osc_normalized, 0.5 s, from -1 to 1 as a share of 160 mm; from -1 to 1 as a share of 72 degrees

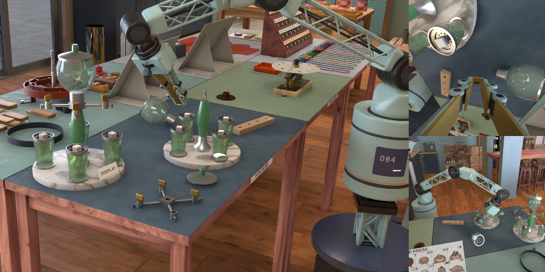R 285 -826 138, -45 39 -80, -45 -87 -17, 23. Camera 2210 -547 738, -93 -9 -36, -11 99 5

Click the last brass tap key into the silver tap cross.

[0.738, -0.171, 0.088, -0.006, -0.279, 0.052, 0.80]
